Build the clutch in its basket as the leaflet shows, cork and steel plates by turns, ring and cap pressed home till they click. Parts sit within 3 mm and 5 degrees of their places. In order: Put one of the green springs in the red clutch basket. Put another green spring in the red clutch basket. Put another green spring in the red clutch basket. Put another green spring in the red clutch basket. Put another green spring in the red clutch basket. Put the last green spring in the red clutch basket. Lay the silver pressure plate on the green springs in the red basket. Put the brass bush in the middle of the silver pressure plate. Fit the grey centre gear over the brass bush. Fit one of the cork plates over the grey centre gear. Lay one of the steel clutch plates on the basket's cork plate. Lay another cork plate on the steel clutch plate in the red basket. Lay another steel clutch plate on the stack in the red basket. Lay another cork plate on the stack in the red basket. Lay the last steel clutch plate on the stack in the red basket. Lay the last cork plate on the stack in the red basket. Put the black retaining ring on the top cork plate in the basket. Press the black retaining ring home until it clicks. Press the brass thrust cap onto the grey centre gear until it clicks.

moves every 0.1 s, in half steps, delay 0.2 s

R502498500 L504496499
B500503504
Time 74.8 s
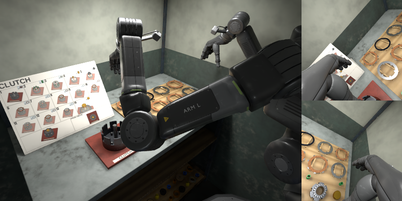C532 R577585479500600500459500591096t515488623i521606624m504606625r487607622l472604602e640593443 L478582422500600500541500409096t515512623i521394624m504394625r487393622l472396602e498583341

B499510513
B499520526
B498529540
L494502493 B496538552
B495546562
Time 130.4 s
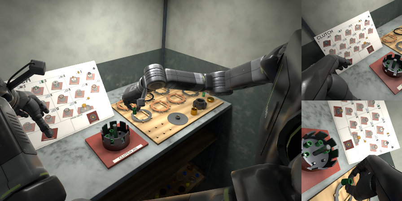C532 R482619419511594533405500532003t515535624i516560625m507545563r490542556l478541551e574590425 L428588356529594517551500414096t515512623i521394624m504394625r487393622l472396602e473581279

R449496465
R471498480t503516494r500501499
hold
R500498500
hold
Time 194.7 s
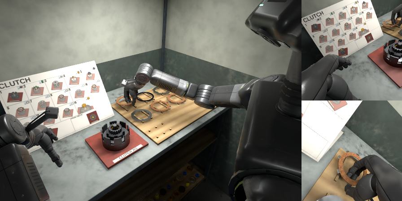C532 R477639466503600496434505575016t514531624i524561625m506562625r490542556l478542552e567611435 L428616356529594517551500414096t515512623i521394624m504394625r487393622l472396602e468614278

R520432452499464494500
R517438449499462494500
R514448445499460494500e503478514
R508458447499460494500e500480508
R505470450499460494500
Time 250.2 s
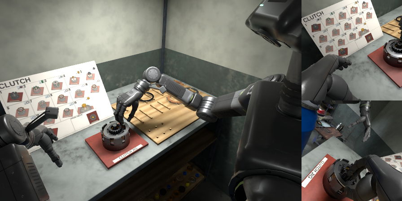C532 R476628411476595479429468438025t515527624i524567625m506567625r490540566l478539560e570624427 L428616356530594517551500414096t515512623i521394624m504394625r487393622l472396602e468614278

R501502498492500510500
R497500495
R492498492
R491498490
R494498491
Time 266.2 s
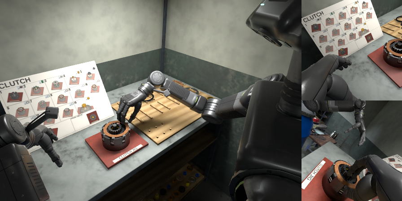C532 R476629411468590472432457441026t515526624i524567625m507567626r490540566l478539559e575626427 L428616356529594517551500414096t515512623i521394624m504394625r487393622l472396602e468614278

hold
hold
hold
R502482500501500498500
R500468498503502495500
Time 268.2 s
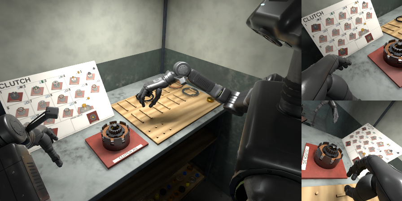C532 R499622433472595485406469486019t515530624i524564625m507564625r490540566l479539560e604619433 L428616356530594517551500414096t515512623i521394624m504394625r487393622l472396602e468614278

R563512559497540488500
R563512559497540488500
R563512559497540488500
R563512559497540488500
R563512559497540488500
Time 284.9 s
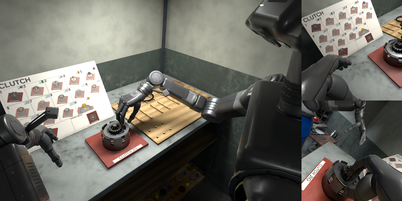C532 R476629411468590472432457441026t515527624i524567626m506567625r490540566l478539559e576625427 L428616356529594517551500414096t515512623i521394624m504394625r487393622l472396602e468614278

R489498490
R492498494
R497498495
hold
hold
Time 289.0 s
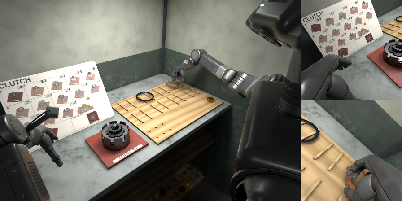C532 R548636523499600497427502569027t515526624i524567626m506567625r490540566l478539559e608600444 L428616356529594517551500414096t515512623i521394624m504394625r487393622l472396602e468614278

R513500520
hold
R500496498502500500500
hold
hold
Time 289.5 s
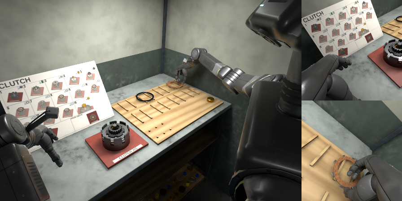C532 R553638531502600496434504575027t515526624i524567626m506567625r490540566l478539559e601597446 L428616356529594517551500414096t515512623i521394624m504394625r487393622l472396602e468614278

R500510498
R499526496
R499536496
R499534496502500500500
R501530498
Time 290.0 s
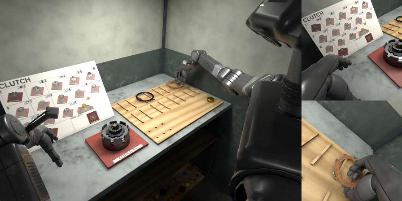C532 R553641531503600496434505575027t515526624i524567626m506567625r490540566l478539559e601598446 L428616356529594517551500414096t515512623i521394624m504394625r487393622l472396602e468614278

R501524496
R501512498
hold
hold
Rt500503500i500497500m500498500
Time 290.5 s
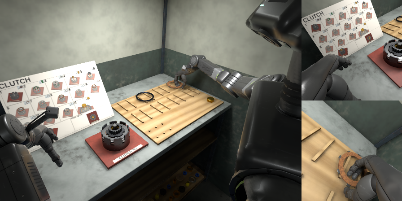C532 R553647531503600497434504575026t515526624i524567625m506567625r490540566l478539559e600600445 L428616356529594517551500414096t515512623i521394624m504394625r487393622l472396602e468614278

Rt500505500i500495500m500496500
R501502496m500496500
Rt500505500i500494500m500495500
Rt500504500i500494500m500495500
Rt500499500i500494500m501500500
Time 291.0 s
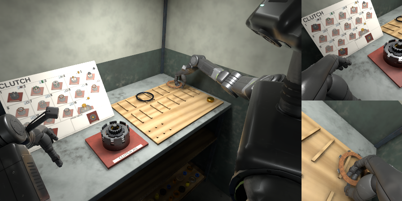C532 R552647531502600498434503575019t515529624i524564626m506564625r490540566l478539559e600600445 L428616356529594517551500414096t515512623i521394624m504394625r487393622l472396602e468614278

Rt501505499i500497499m500499499
Rt501511497i499496498m500497498r500500498l501500498
R501502496t502516495i499495497m499494497r500500497
R501498496i499494498l501500497
R501490496t501514496i499492498m500493498r500500497
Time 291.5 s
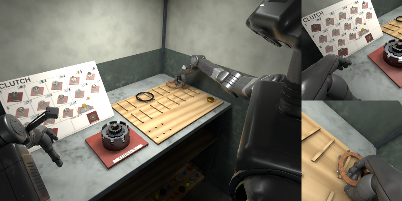C532 R552647531502600498434503575017t515530625i524562626m506562625r490540565l479539559e600601445 L428616356529594517551500414096t515512623i521394624m504394625r487393622l472396602e468614278

R501482496r500500497l500500498
R501474498l500500498
R501472498r500500497l500500498
R501472498
Rm499493497r500501497l500501498
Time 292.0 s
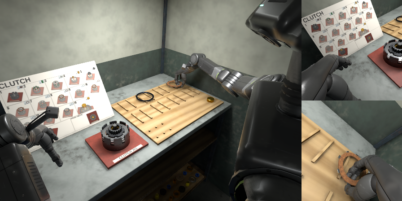C532 R552644531503600497434504575015t515531624i524561626m507562626r490540561l479540555e601600445 L428616356529594517551500414096t515512623i521394624m504394625r487393622l472396602e468614278

hold
R501496496
Rr499501498l500501498
hold
R501486498
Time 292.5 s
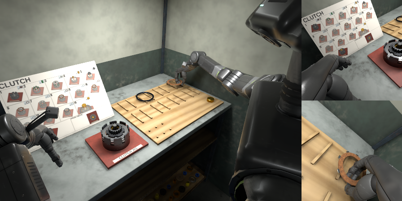C532 R552642531503600497434504575015t515531624i524561626m506562626r490541558l479541553e601599445 L428616356529594517551500414096t515512623i521394624m504394625r487393622l472396602e468614278

R499472496r500502499
R490460482500496500500
R476460460500486498500
R462466435500476498500
R449472415501470496500
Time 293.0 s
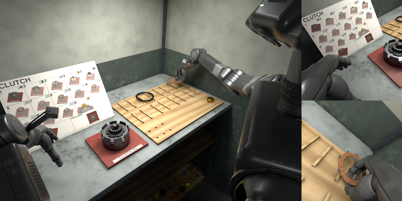C532 R551637529503600497433504574015t515531624i524561626m506562625r490543556l478541551e602598445 L428616356529594517551500414096t515512623i521394624m504394625r487393622l472396602e468614278

R440476403501466496500
R437478400499464496500
R437480400500464498500
R437480400499464496500
R437480400499464496500
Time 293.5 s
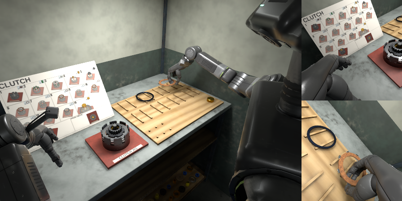C532 R539631510507600499417506556015t515531624i524561626m506562625r490543556l478541551e608600444 L428616356529594517551500414096t515512623i521394624m504394625r487393622l472396602e468614278

R438478402499464496500
R437478400499464496500
R437478400500464498500
R437480400500464498500
R438480402499464496500
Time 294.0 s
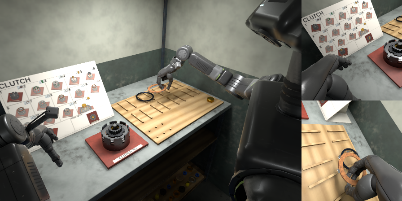C532 R522627483511599503404510525015t515531624i524561626m506562625r490543556l478541551e604602443 L428616356529594517551500414096t515512623i521394624m504394625r487393622l472396602e468614278

R438478402499464496500
R437478400499464496500
R439478399499464496500
R440478401499464496500
R440480401499464496500
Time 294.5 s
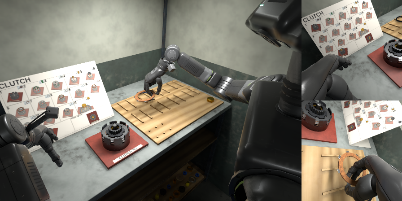C532 R506622459513599506401514494015t515531624i524561626m506562625r490543556l478541551e591605443 L428616356529594517551500414096t515512623i521394624m504394625r487393622l472396602e468614278

R439482399500464498500
R440486401500464498500
R439488399500464498500
R439492399501466496500
R437494400501464496500
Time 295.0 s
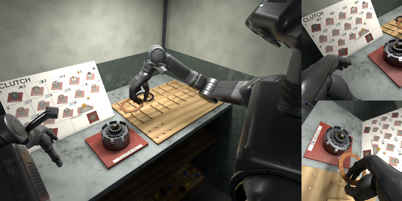C532 R490618435514599510409517463015t515531624i524561626m506562625r490543556l478541551e573606440 L428616356529594517551500414096t515512623i521394624m504394625r487393622l472396602e468614278

R443498409499468496500
R453502423500472498500
R469512448500480500500
R485524471
R495526489
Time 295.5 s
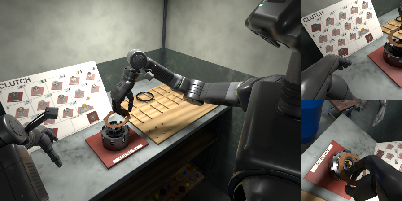C532 R476618413514598515423520440015t515531624i524561626m506562625r490543556l478541551e553605432 L428616356530594517551500414096t515512623i521394624m504394625r487393622l472396602e468614278

R501514498
Rt502513496i498492497m500492496
hold
R502496500500498500500
hold
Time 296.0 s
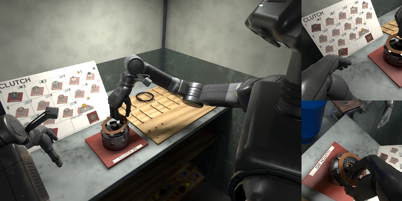C532 R474623410513598515424519438015t515531624i524561626m507562625r490543556l478541551e552607430 L428616356529594517551500414096t515512623i521394624m504394625r487393622l472396602e468614278

hold
R502502500500500498500
R500506500499498494500
R500512500501498494500
R500514500501498496500t501510497i499495498m499495498
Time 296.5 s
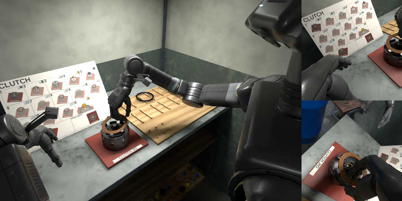C532 R475623411514598515425520437015t515531624i523561625m507561625r490543556l478541551e551607430 L428616356529594517551500414096t515512623i521394624m504394625r487393622l472396602e468614278

R502510500t500503499i500498499m500498499
Rt500499500i500501500m500501500
Rt500499500i500501500
Rt500498500i500502500m500502500
Rt500498500i500502500m500502500
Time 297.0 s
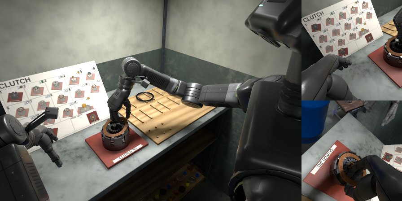C532 R474626411517597515426523436017t515530624i523562625m507562625r490543556l478541551e551607429 L428616356530594517551500414096t515512623i521394624m504394625r487393622l472396602e468614278

Rt500497500i500503500m500503500
Rt500498500i500504500m500503500r500499502l500499502
Rr500498506l501498505
Rr500499505l500499504
Rr500499503
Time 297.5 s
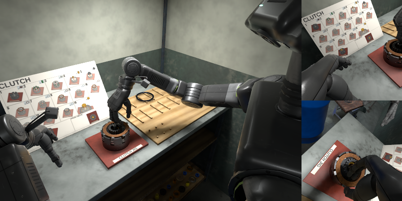C532 R474625411517597515426522436025t515526624i523566625m507566625r490542557l478541552e551607429 L428616356530594517551500414096t515512623i521394624m504394625r487393622l472396602e468614278

Rr500498504l500500502
hold
hold
R504498499497500505500r500500502l500500502
R504498501492500508500
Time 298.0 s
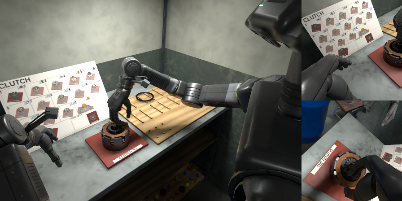C532 R474625411517597515426522436026t515526624i523567625m507567625r490539564l478540557e551607429 L428616356530594517551500414096t515512623i521394624m504394625r487393622l472396602e468614278

R507500503487500515500
R507502504482500521500r500501501l501500501
R512502505477500526500
R512502505473500527500
R510504506474500529500l500499501
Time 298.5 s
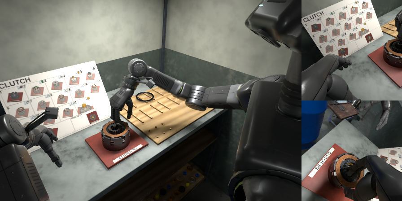C532 R475626411507599507425510435026t515526624i523567625m507567625r490540565l478540558e556611430 L428616356530594517551500414096t515512623i521394624m504394625r487393622l472396602e468614278

R509504504476500528500
R509504504479500523500
R507504504480500521500
R505506505482500521500
R505508505482500521500
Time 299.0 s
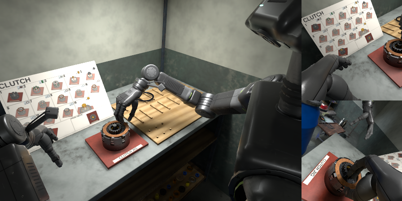C532 R476627411482597484427476436026t515526624i523567625m507567625r490540566l478539560e568620429 L428616356530594517551500414096t515512623i521394624m504394625r487393622l472396602e468614278

R503506503486500518500
R502504500489500513500
R499500494
R494498491
R493498489
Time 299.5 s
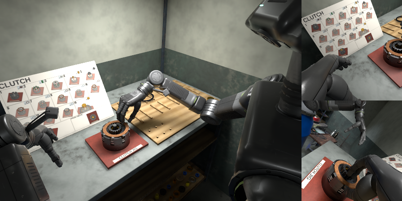C532 R476629412468591473432458440026t515526624i523567625m507567625r490540566l478539560e574626426 L428616356529594517551500414096t515512623i521394624m504394625r487393622l472396602e468614278

R493498489500500500500
hold
hold
hold
R502482500
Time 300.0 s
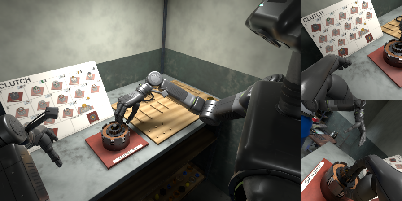C532 R475629410468591472432458441026t515526624i523567625m507567625r490540566l478539560e573627425 L428616356529594517551500414096t515512623i521394624m504394625r487393622l472396602e468614278

R502470500503502497500
R500466498510506489500
R499474496516510480500
R499478496516510480500
R500484500512510483500t500503500i500498500m499498500
R506488517507516488500t500502500i501500500m499500500
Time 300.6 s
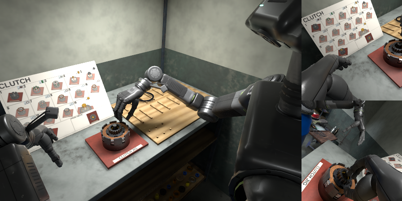C532 R475623410474594479427466441026t515526624i523567625m507567625r490540566l478539560e570623428 L428616356529594517551500414096t515512623i521394624m504394625r487393622l472396602e468614278

R515490536504524491500t501506499i500498500m499497500r500500499l501501499
R524494558499532496500t500502500i500497500r499500500l501500500
R529496569494536499500t500504499i500498499r500500499
R531498577492538500500t500499500i500499500r500500501
R531500577492540500500t500501500i500499500r501500500
